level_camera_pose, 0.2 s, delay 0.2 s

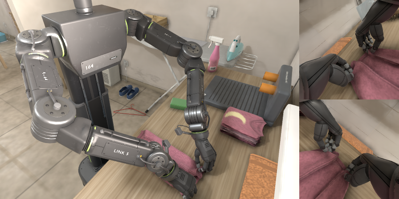R 122 633 314, 9 99 13, 91 -3 -42, 1, tips 14 36 102, 17 49 104, 4 50 104, -11 48 103, -23 48 92. L 188 632 390, -12 99 -11, -52 3 86, 0, tips 14 -38 101, 18 -50 104, 4 -52 104, -10 -48 102, -23 -50 92. Base. Camera 647, 0 62 79, 100 0 0
R531658329509599513591497458001t500500500i500500500m500500500r500500500l500500500 L547658347488599489448503586000t500500500i500500500m500500500r500500500l500500500 B500500500

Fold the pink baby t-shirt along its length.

R530658329509599513591497458000t500509497i500492498m500495499r500498499l500499500 L547658348488599490448502586000t500494497i500506498m500503499r500501500l500501500
